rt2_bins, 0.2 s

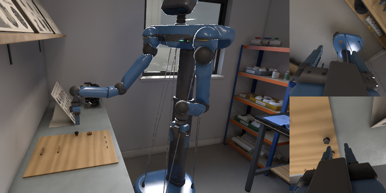R 593 -417 956, -1 0 -100, -49 -87 1, 41. L 300 234 954, 0 0 -100, 0 -100 0, 94. Base. Camera 1180 743 1541, -71 -64 -30, -68 73 4

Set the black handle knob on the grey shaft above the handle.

0 145 146 116 128 128 128 142 128 128 128 128 128 128 0 128 128 128
